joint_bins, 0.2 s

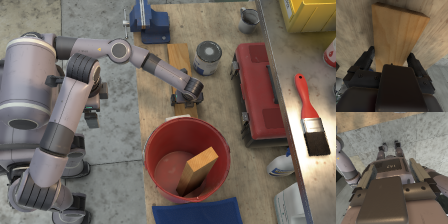R joints 161 15 -105 76 -24 111 -115, 270 -74 483, 0 0 -100, 0 -100 0, 94. L joints 92 -2 -117 33 104 -85 -57, 595 134 39, -1 22 -98, -100 -1 1, 94. Torso joints 417. Camera 368 -523 1449, 10 40 -91, 99 -10 7

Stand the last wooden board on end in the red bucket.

128 128 128 128 128 128 128 255 123 127 128 125 126 131 127 255 128
